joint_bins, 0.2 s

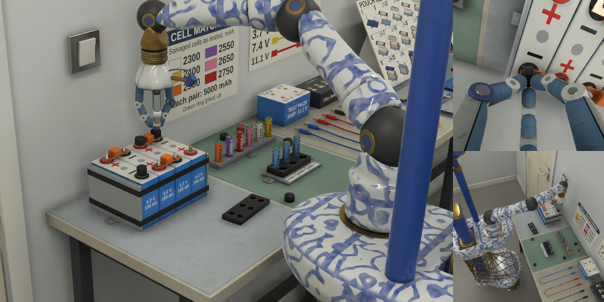R joints 26 61 62 63 -51 81 -53, 648 18 160, 0 0 -100, 18 98 0, 6, tips 0 -11 147, 10 5 147, -9 6 147. Torso joints 580. Base. Camera -502 1179 853, 57 -70 -43, -77 -63 2

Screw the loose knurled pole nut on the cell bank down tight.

131 134 140 128 117 133 53 11 128 128 128 128 128 128 128 128 128 128 128 128 128
